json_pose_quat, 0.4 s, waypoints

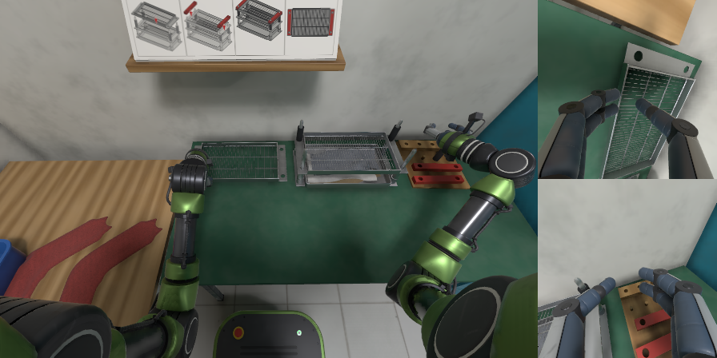R 645 -527 1003, 89 -25 -38, -27 -96 -1, 31, tips 0 -25 146, 12 23 146, -12 23 146. L 585 213 853, 38 5 -93, 91 14 38, 22, tips 0 20 146, 12 -18 147, -12 -19 146. Base. Head 0 55. Camera 105 -1 1509, 57 0 -82, 0 -100 0
{"right": {"position": [0.645, -0.527, 1.003], "rotation": [0.073, 0.822, -0.114, 0.553], "gripper": 0.031, "thumb": [0.000, -0.025, 0.146], "index": [0.012, 0.023, 0.146], "middle": [-0.012, 0.023, 0.146]}, "left": {"position": [0.585, 0.213, 0.853], "rotation": [0.128, 0.638, 0.745, 0.145], "gripper": 0.022, "thumb": [0.000, 0.020, 0.146], "index": [0.012, -0.018, 0.147], "middle": [-0.012, -0.019, 0.146]}, "base": [0.000, 0.000, 0.000], "head": [-0.001, 0.959]}

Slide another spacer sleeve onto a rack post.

{"right": {"position": [0.640, -0.605, 0.921], "rotation": [0.102, 0.815, -0.155, 0.549], "index": [0.012, 0.024, 0.146]}}
